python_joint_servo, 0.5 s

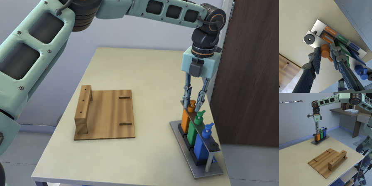R joints -30 63 -56 67 51 74 142, 654 36 145, 0 0 -100, 27 -96 0, 25. Torso joints 382. Base. Camera 84 -286 623, 58 58 -57, 72 -70 2
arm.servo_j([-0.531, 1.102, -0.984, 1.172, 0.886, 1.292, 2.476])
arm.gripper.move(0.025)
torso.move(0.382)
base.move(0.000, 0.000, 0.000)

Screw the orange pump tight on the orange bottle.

arm.servo_j([-0.531, 1.098, -0.981, 1.173, 0.881, 1.292, 2.461])
arm.gripper.move(0.040)
